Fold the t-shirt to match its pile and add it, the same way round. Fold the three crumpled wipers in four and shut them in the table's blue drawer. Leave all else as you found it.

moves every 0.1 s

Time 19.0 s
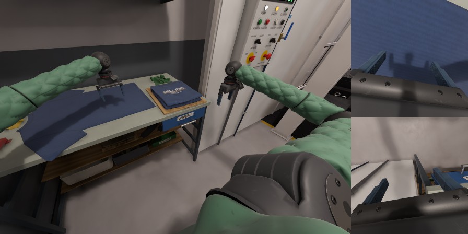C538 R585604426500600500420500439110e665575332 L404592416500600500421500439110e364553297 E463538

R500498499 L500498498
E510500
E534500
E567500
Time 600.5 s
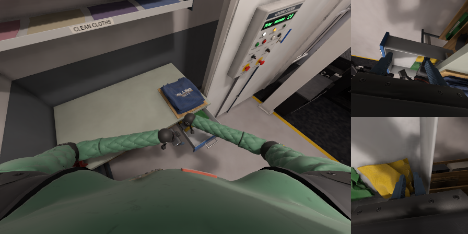C558 R521736368487598517421500438020e630653291 L511705331542587527446500584080e366648286 E500558

R499507500
R500504500
hold
hold
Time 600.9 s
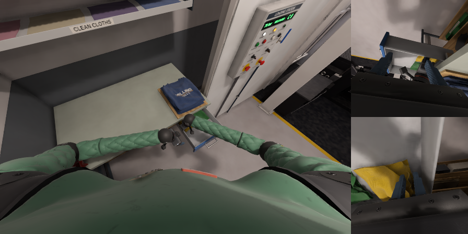C558 R521738369487598517421500438020e629654291 L511705331542587527446500584080e366648286 E500558

R500499499500500500497
hold
R501499500500500500496
hold
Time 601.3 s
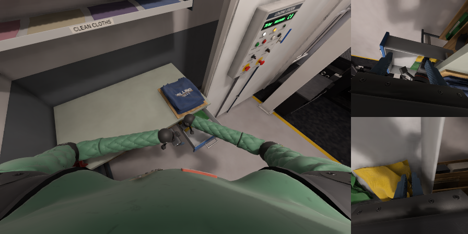C558 R521739369487598517421500438013e629654291 L511705331542587527446500584080e366648286 E500558

R501498501500500500496
R501498500
R501499500500500500497
R501499499
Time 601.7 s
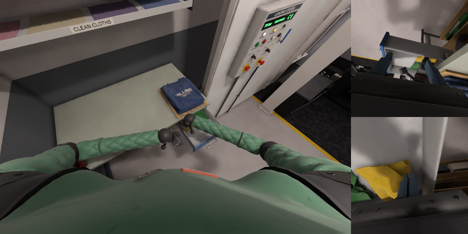C558 R521739369487598516421500438002e629654291 L511705331542587527446500584080e366648286 E500558

hold
hold
R500499499500500500497
hold
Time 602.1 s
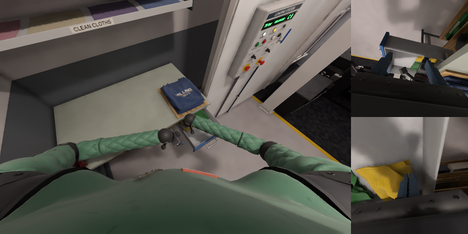C558 R521739369487598516421500438002e629654291 L511705331542587527446500584080e366648286 E500558

hold
R500499499500500500504
hold
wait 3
R502497497499498499500
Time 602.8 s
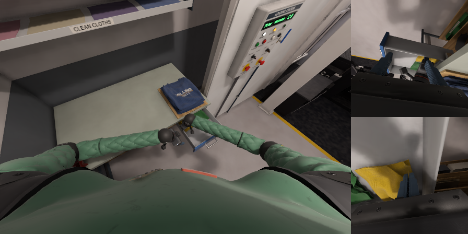C558 R521739369487598516421500438002e629654291 L511705331542587527446500584080e366648286 E500558

R505496493499495499500
R509494489498493498500
R513493484497492498500
R515491481497491497500 L499498498
